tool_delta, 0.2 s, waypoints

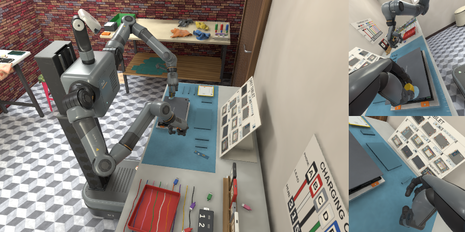R 6 864 856, -12 99 3, 98 11 16, 12, tips 18 26 108, 26 66 109, 6 44 75, -13 40 67. L -33 854 1214, -2 99 -12, -18 11 98, 14, tips 17 -29 123, 25 -61 126, 6 -59 125, -14 -43 56. Base. Camera 950, -1 65 76, 100 1 0

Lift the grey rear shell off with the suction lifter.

R500500500500500500499t500501500i500500500m500500500r500500500 L494496499500500500486t504475492i499517493m500511494r500500500 B500500500
